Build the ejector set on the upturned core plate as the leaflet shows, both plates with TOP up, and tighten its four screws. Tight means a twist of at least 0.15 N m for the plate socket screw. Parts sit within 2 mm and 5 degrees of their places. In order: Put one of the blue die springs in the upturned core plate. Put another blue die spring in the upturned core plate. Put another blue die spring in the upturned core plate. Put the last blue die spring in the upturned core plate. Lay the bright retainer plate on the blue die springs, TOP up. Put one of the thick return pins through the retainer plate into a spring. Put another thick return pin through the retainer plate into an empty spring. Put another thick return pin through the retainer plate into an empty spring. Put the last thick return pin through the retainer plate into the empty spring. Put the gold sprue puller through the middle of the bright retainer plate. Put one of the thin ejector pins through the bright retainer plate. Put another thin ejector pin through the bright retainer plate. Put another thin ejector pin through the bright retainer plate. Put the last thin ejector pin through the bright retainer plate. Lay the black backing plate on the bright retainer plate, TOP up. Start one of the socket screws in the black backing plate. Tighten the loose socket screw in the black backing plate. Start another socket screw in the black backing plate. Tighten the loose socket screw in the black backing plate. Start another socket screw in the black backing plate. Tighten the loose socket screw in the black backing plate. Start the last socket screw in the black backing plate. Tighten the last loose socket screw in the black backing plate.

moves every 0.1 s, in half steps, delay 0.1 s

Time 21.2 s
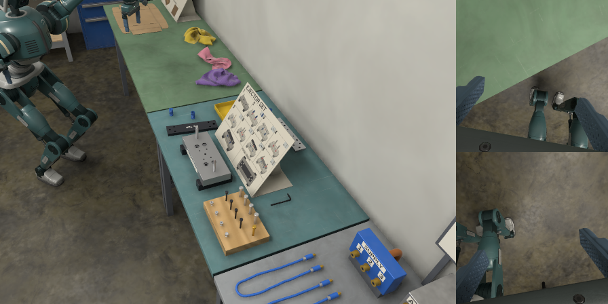C543 R262739595500600500467500406110e190707590 L385724735499600500466500406110e329681784

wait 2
R503502501502500499500
R511504502505502497500e508516490
R519506504508502495500e515528483
R525508505513502494500e523532480
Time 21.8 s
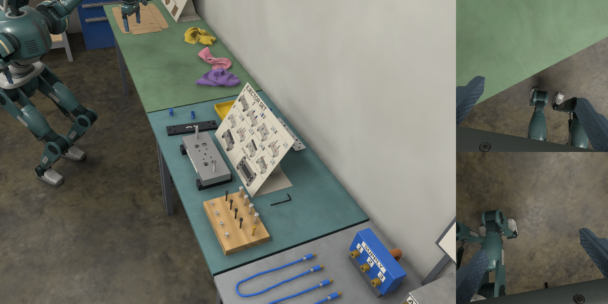C543 R263740596502600503466503406110e191708589 L385723735499600500466500406110e329681784

R532508508515502493500e526536478
R541508512516502492500e536540474
R549506516516500492500e548540471
R555504522516498495500e560536471
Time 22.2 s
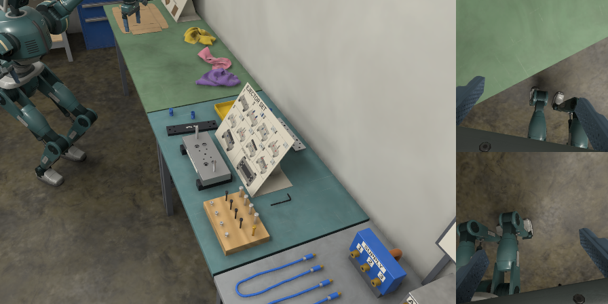C543 R271742598507599514465516408110e197716584 L385724735499600500466500406110e329681784

R560498526513498499500e571526473
R563492531512496500500e580520477
R565486534507494500500e584506479 Le500498500
R564482537503494501500e584490486 Le499500498
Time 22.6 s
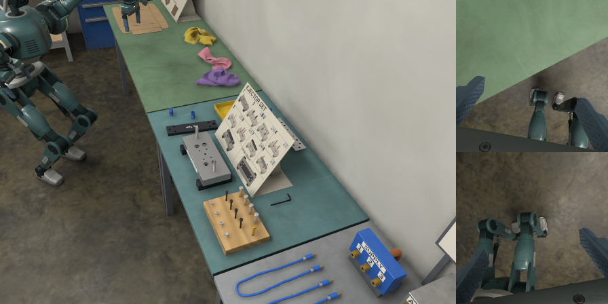C543 R286740605507597524468525409110e217722577 L385724735499600500466500406110e329680784

R564474540497496502500e587478491
R558472538493496504500e584466498
R550470537489496505500e577454505
R543468534486500504500e566450510
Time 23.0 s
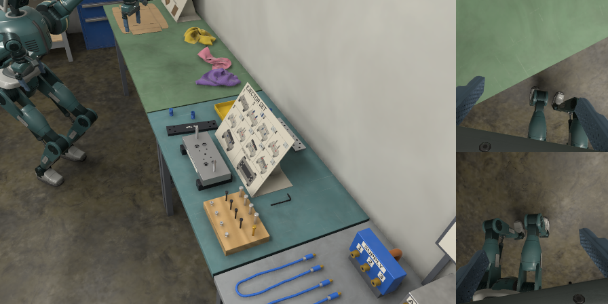C543 R297735612504598521470521407110e231718576 L385724735499600500466500406110e329680784

R537468528484502505500e558444515
R532470524483502504500e547446517
R526472521485502503500e538452518
R518476517487504501500e528458518
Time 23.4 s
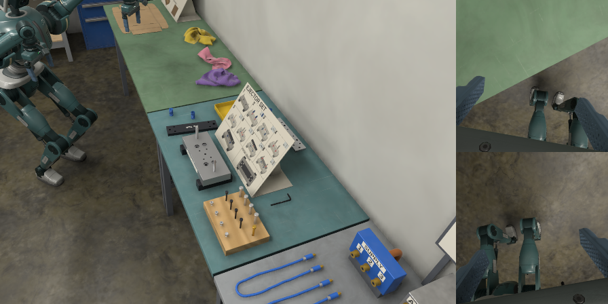C543 R306728619500600507469507405110e246704580 L385724735499600500466500406110e329680784

R514482510488504500500e519466514
R509488506490502499500e512476511
R505492504
hold
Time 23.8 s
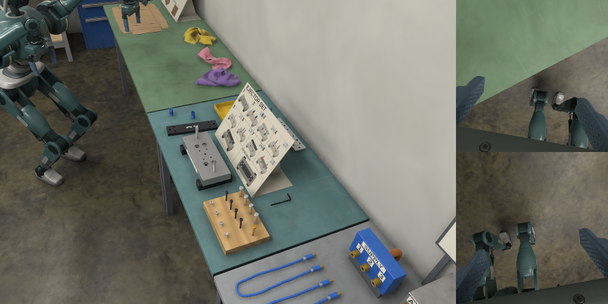C543 R308725621500600500467500406110e249698583 L385724736499600500466500406110e329681784

R500500500500500500500
hold
hold
L477504515500500500460
L451506532500500500460
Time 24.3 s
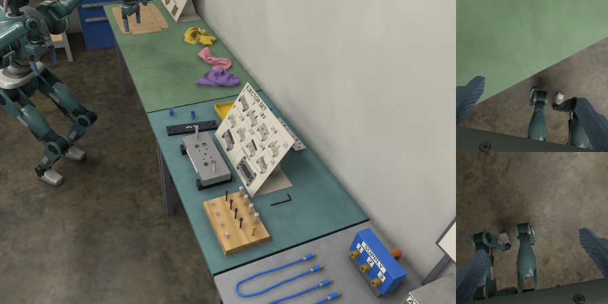C543 R308725621500600500467500406110e249698583 L383724736499600500466500406105e328681786

L431510547500500500460
L418516553500500500460
L411520558500500500460e450522592
L408522560499500503460e452538588
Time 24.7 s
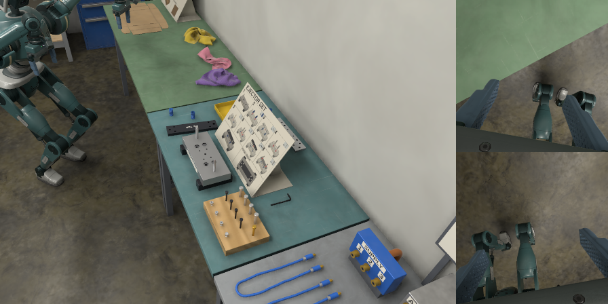C543 R308725621500600500467500406110e249698583 L366727748500600500466500406069e319684805

L408522560e459558584
L414520558501500502500
L424516549
L443512537e478552540
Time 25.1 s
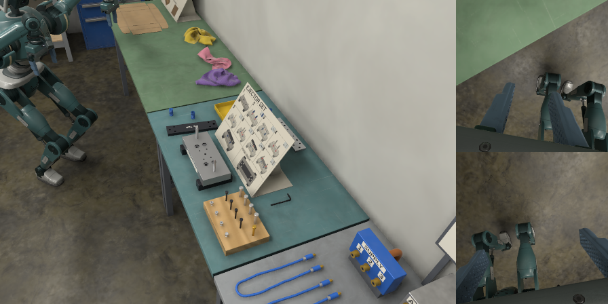C543 R308725621500600500467500406110e249698583 L349731758500600500466500406038e312693818

L470506520
L491504508
L498500501
hold
hold
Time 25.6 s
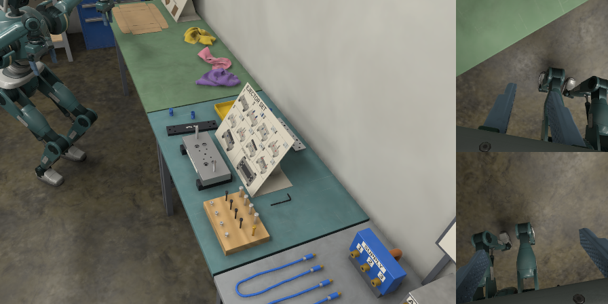C543 R308725621500600500467500406110e249698583 L343732762500600500466500406038e309701824

B501499500
B503497501
B506495501
B508493501
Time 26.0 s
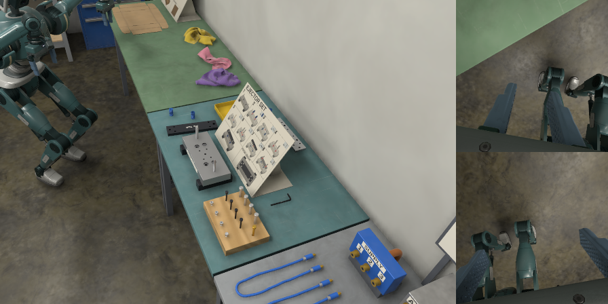C543 R308725620500600500467500406110e250698582 L344732761499600500466500406038e309701823

B511490501
B513488502
B515487503
B517485503
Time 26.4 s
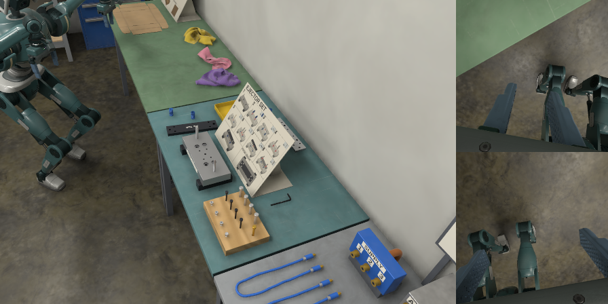C543 R312725614500600500467500405110e253698577 L347732756499600500467500406038e311701818

B519482503
B521480503
B524479504
B526478504
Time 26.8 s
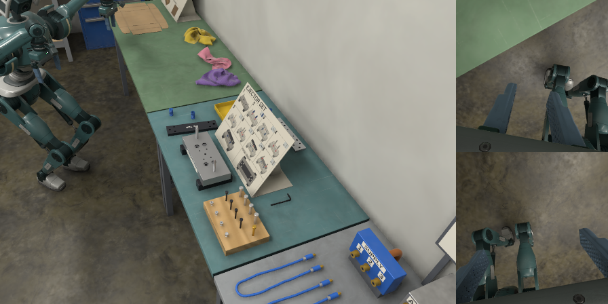C543 R319725605500600500468500405110e259698567 L352732746499600500468500405038e316701809

B527476505
B529474505
B531471505
B533470505
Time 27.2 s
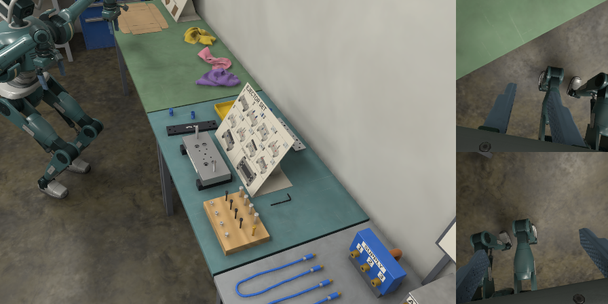C543 R328725592500600500470500405110e269698554 L359732734499600500469500405038e322701797

B534469505
B536468506
B537467506
B539466506
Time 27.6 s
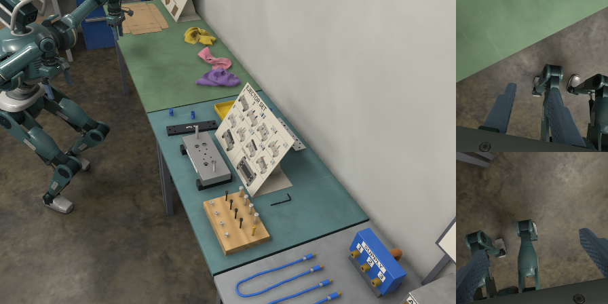C543 R342725573500600500472500404110e285698532 L370732716499600500471500404038e333701776

B539465506
B540464507
B542462507
B542462507
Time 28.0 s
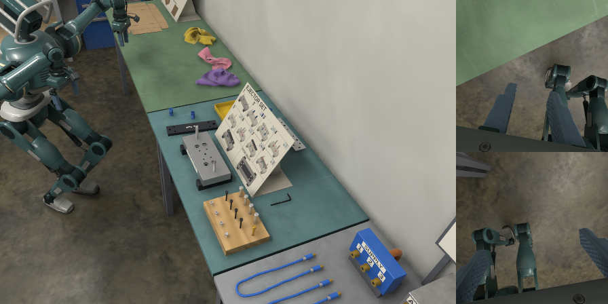C543 R356725554500600500474500404110e300698512 L381732697499600500473500404038e343701757

B543461507
B544461507
B544461507
B545460507
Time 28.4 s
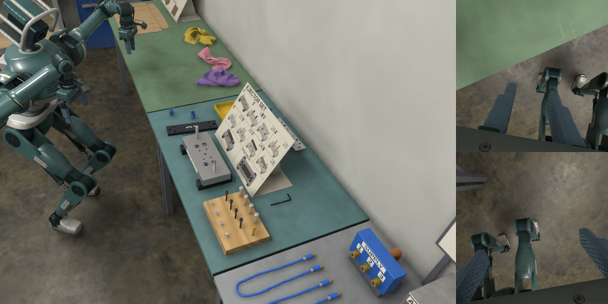C543 R372725534500600500476500403110e317698491 L394732678499600500475500403038e354701736

B544460507
B545460507
B544461507
B545460507
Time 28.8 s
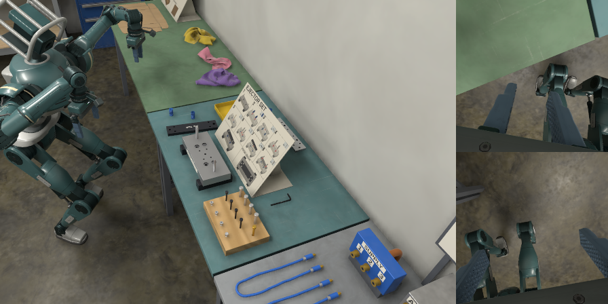C543 R389725514500600500478500403110e334698470 L408732658499600500477500403038e366701716

B544460508
B544461507
B543461507
B543462507
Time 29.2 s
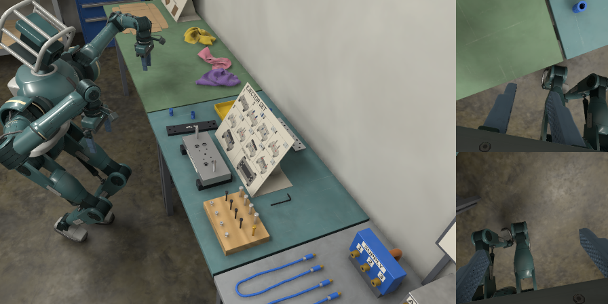C543 R403725497500600500480500402110e348698454 L420732642499600500479500402038e376701701

B542463507
B541463506
B540464506
B538466506
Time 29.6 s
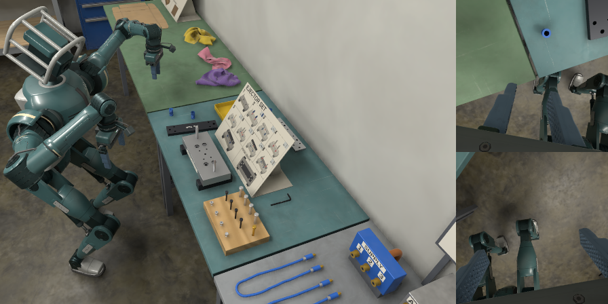C543 R422725477500600500482500402110e369698430 L435732621499600500481500402038e391701678

B537467507
B536467506
B535469505
B534470505
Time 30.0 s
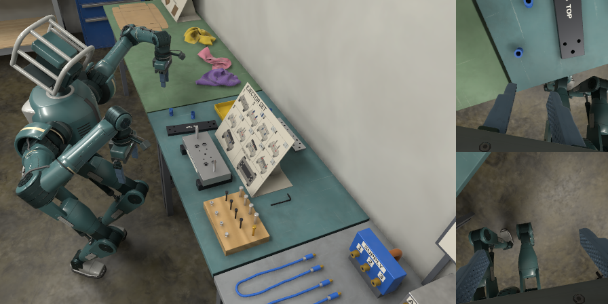C543 R436725461500600500484500401110e385698414 L447732606499600500483500401038e402701661

B531472506
B530473505
B528475504
B526477504
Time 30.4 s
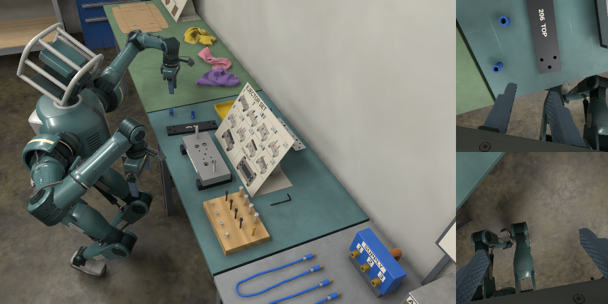C543 R447725450500600500485500401110e395698403 L456732595499600500484500401038e409701651

B524479504
B522480504
B519482503
B517484503
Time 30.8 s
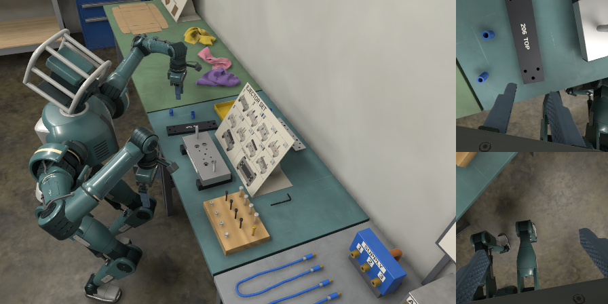C543 R457725440500600500486500401110e406698393 L464732586499600500486500401038e417701641

B516486503
B514488502
B511490501
B508492501
